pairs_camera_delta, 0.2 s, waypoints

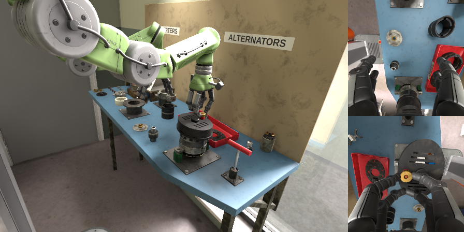R 97 -18 771, -4 90 43, -75 25 -61, 19, tips 18 -17 146, 18 18 146, -18 5 142, -18 -6 142. L -86 -105 915, -4 90 43, 82 -22 53, 126, tips 19 74 147, 18 -73 147, -18 -73 147, -18 74 147. Base. Camera 500, 4 -90 -43

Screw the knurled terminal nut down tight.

R: position x=+15 y=-1 z=+4 rotation rx=-1.8 ry=+49.4 rz=+23.0 grip=-15 thumb thumb_x=+0 thumb_y=+16 thumb_z=-7 index index_x=+0 index_y=-26 index_z=-11 middle middle_x=+0 middle_y=-10 middle_z=-5 ring ring_x=+0 ring_y=+10 ring_z=-5 | L: position x=+0 y=+0 z=+0 rotation rx=-0.2 ry=-0.7 rz=-0.4 thumb thumb_x=+0 thumb_y=+1 thumb_z=-1 index index_x=+0 index_y=+0 index_z=+0 middle middle_x=+0 middle_y=+0 middle_z=+0 ring ring_x=+0 ring_y=+1 ring_z=+0 | base forward=+1 left=+0 turn_left=+0.0
